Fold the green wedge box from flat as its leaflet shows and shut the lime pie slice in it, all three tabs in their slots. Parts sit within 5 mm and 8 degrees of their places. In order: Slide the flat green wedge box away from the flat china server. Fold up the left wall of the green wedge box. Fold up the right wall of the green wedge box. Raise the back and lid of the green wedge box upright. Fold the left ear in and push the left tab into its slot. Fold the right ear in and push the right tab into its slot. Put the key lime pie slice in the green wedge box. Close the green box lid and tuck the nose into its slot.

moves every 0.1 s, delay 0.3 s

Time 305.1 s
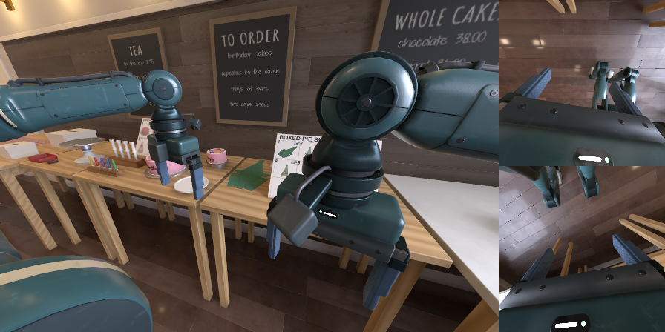C523 R522556289500600500415501553110e591513261 L460551338500600501585501447110e396511300 E532523

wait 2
R499500502501499501500
R498501504501499502500
R496502507502498503500e501501500
R495502511503497505500e501500499
R494502514504496506500e502500499
R493502517506495507500e503502499
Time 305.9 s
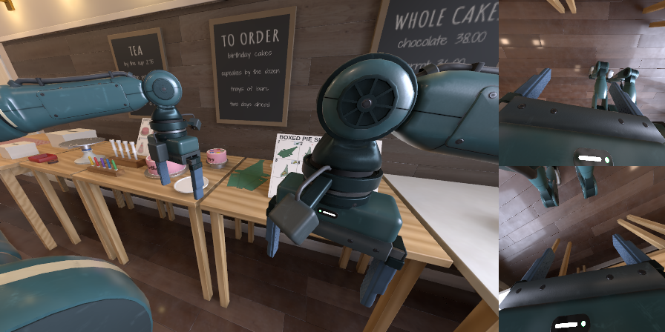C523 R522556290499600501415498552110e591514261 L460551338500600501585501447110e396511300 E532523

R491502520507494508500e503502499
R491502524509493508500e503503499
R491501528510492509500e504503499
R491500530512490509500e505504499
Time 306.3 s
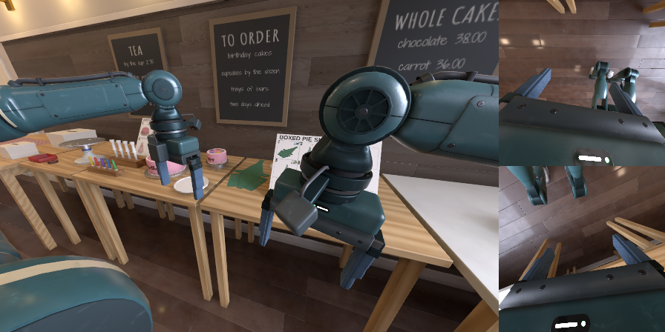C523 R519557296489599507412487546110e592514260 L460551338500600501585501447110e396511300 E532523

R491498533515490509500e506504498
R493497537517489509500e506504498
R495495540519489509500e506504497
R497492542521488507500e507505497
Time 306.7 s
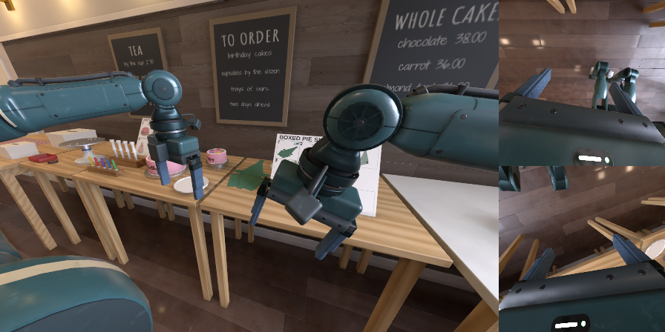C523 R515557308475595520410470531110e593516260 L460551338500600501585501447110e396511300 E532523

R499489543524488506500e506505498
R501487543527487504500e507505497
R505485544529487503500e508506497
R508482543531488501500e508507497
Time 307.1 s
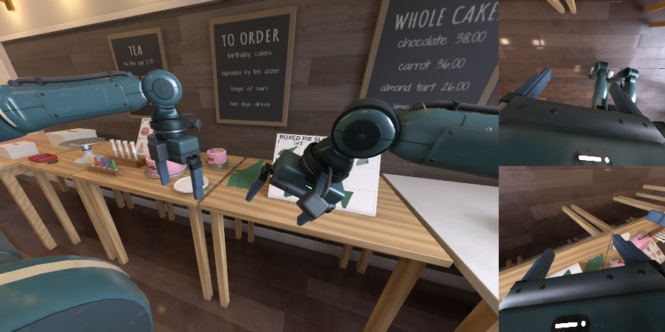C523 R513555325460583539411454505110e596517259 L460551338500600500585501447110e396511300 E532523

R512480542533488498500e508506496
R515478539535489496500e508506496
R518476536537490493500e508506496
R520475530539490491500e508507496
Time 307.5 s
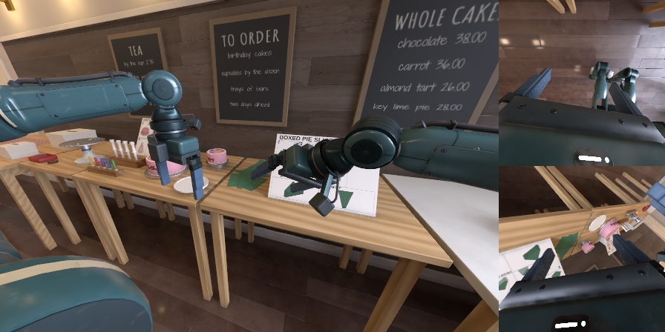C523 R515548343448559561415457469110e599520258 L460551338500600501585501447110e396511300 E532523

R522474525541491489500e508507495
R524474519542493487500e508506495
R524475513543494485500e508507495
R525476506543495483500e508509496
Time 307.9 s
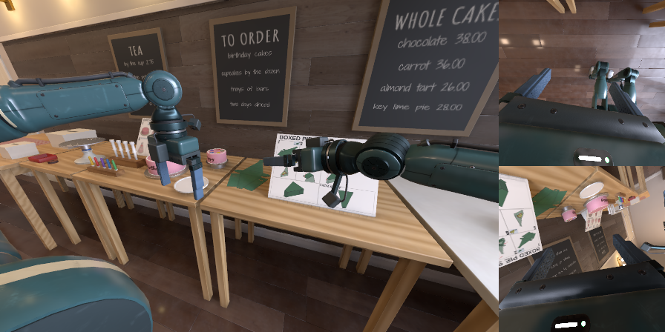C523 R523538357441527576420492441110e602523257 L460551338500600500585500447110e397511300 E532523

R525477500545497482500e508510496
R517478491549496476500e506508497
R501481484552495468500
R486487480551495463500
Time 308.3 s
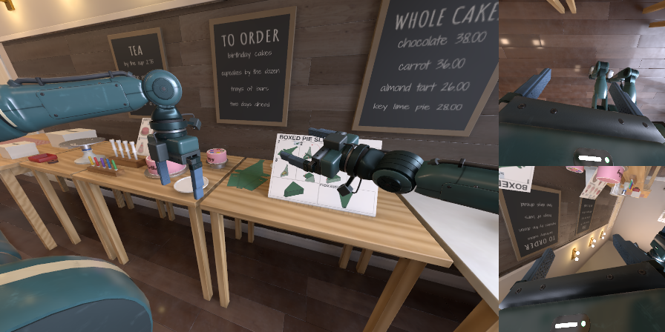C523 R533528362437492577429546446110e605525255 L460551338500600501585501447110e396511300 E532523

R478495478549494462500
R477502477547493462500
R478511476547492462500e494499506
R479518477547490463500e494501506
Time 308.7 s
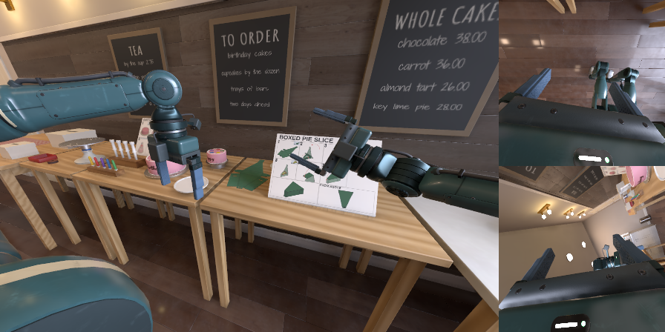C523 R532521355422474558466594497110e606528255 L460551338500600501585501447110e396511300 E532523

R483525479546488464500e493500506
R488531481544487465500e493498506
R494535482542485465500e493498506
R500538485540483466500
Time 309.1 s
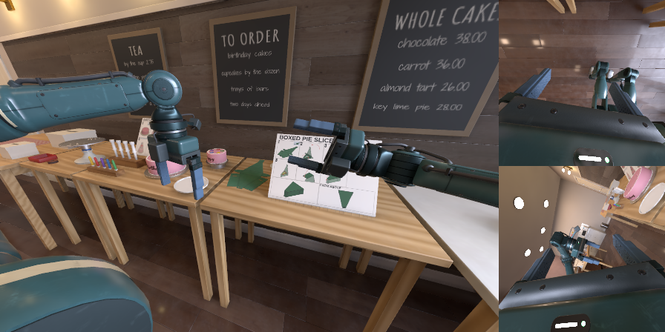C523 R523527345406490533513580559110e604527257 L460551338500600501585501447110e396511300 E532523

R506540489537481467500
R512541491534480468500e493499506
R518539494530479469500
R523537496527479471500
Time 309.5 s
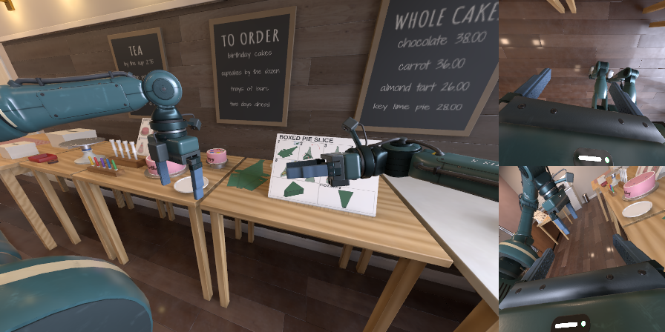C523 R522541338404524514520521596110e601526259 L460551338500600501585501447110e396511300 E532523

R526534498524478472500e493498505
R530532500521478472500e494501504
R533528501518479473500e494499504
R534523502515480475500e494497503
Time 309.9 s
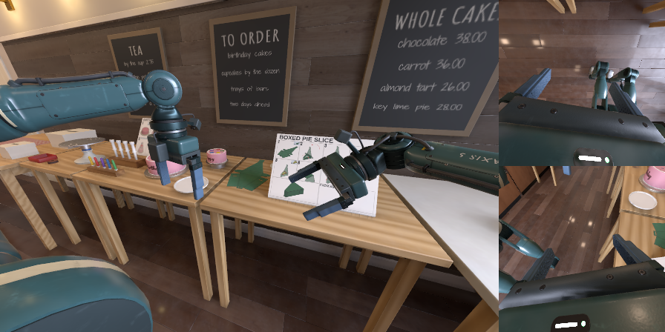C523 R530557336419559505488476596110e598525261 L460551338500600501585501447110e397511300 E532523

R535518502512481476500e494497503
R534515503509482477500e493498504
R533512503507484479500e494498503
R532509502505485481500e495499503
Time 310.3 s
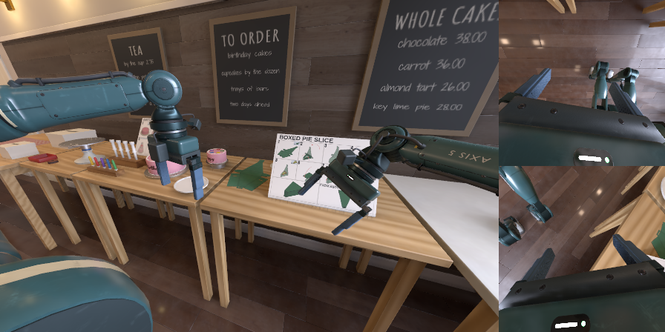C523 R544568336445584502449465579110e595525263 L460551338500600501585501447110e396511300 E532523

R531506502504486482500e496499502
R527503502503488484500e496499503
R524501501502490486500e497499502
R522500501501491488500e497499501
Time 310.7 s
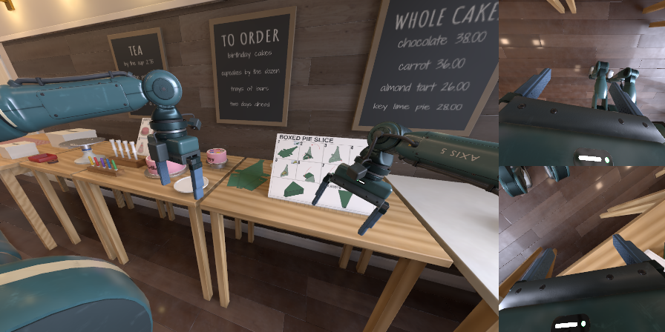C523 R557573338472596501424477561110e593524264 L460551338500600500585501447110e396511300 E532523

R519500501500493490500e497499501
R516500501500494491500e498499501
R512499501500496493500e498499501
R508499500500497495500e499500501
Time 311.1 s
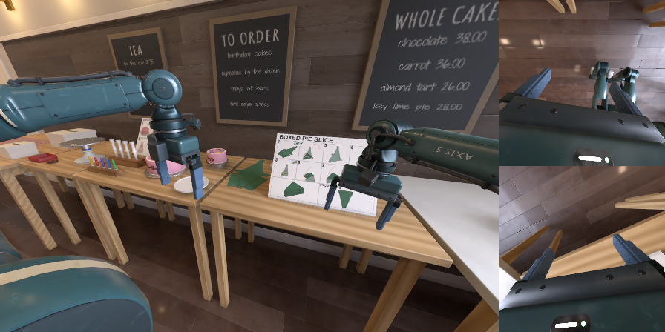C523 R568573338491600500413492548110e592524265 L460551338500600501585501447110e397511300 E532523

R504500500
R502500500500499499500
hold
hold
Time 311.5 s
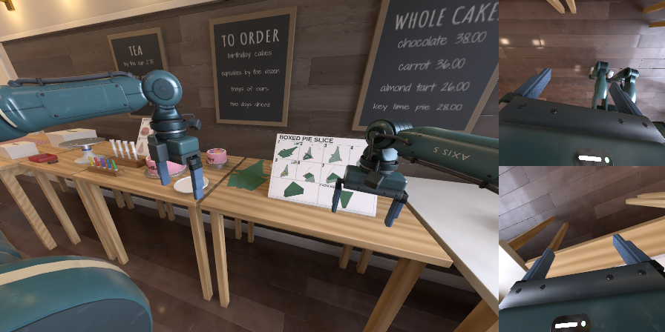C523 R572573338500600500410500543110e591524266 L460551338500600500585501447110e397511300 E532523

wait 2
L500500501
L500500502501500499500
L501500504502499497500
L501501506503499496500e496504497
L501501508504499496500e496503496
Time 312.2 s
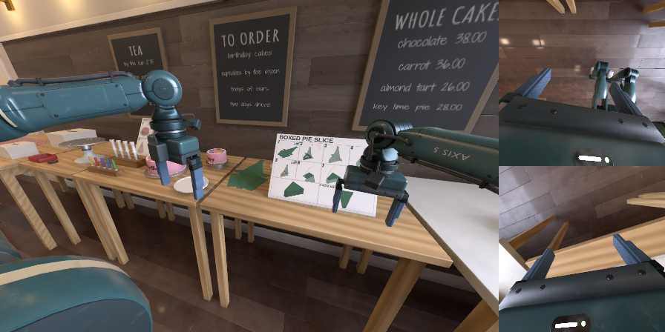C523 R572573338500600500409500542110e591524266 L460551338500600500585501447110e397511300 E532523

L502500509505498495500e495504496
L503500511506498493500e493507496
L503500513507498492500e493509496
L503499514508498492500e492510495
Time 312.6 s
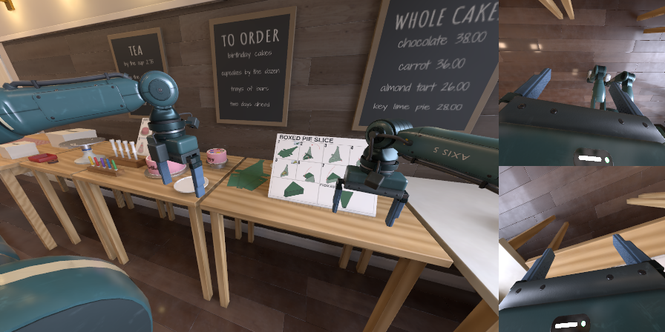C523 R572573338500600500409500542110e591524266 L460551340504600505585499448110e395512299 E532523

L504498516509498491500e492511495
L506497518510498490500e492513496
L507496519511499489500e492514496
L508494520511499488500e492516497
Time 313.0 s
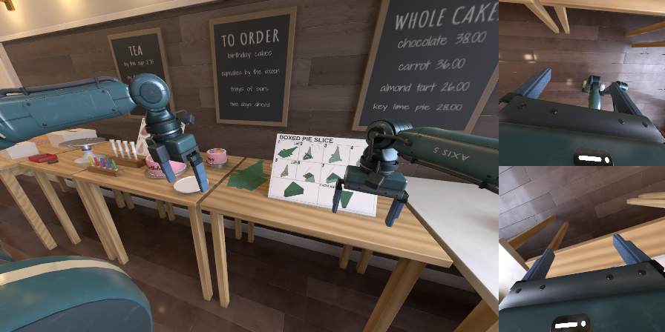C523 R572573338500600500409500542110e591524266 L461551345515598514587494450110e392516298 E532523

L509492521512499487500e492517498
L511490521513500486500e493519499
L513487521514501486500
L515485521515501486500
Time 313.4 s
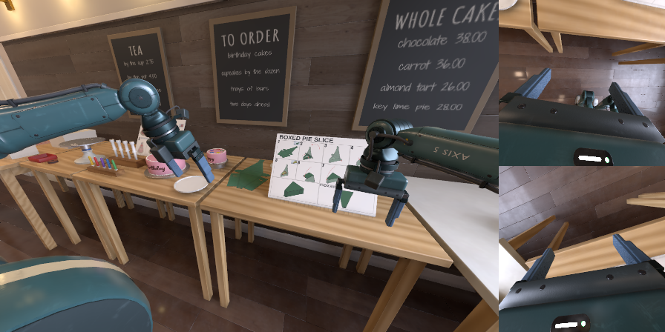C523 R572573338500600500409500542110e591524266 L464549353529591529586488451110e389522296 E532523

L517482520515502486500e496520503
L519479518516503486500e498521506
L521475517517504485500e500521508
L524471514518505485500e501517508
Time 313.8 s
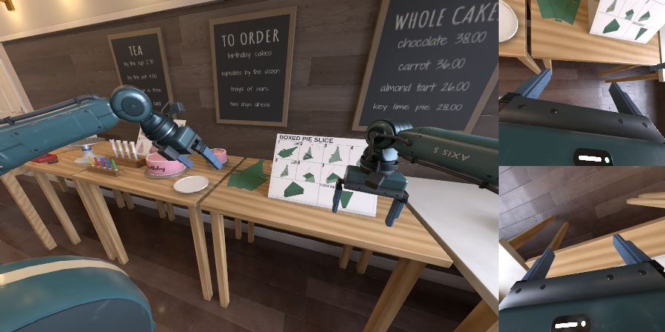C523 R572573338500600500409500542110e591524266 L469544362547576545583481447110e387529296 E532523

L527468511520506485500e503516510
L531465509523507484500e504515512
L536464507527508485500e507514516
L540468504531510488500e510512518
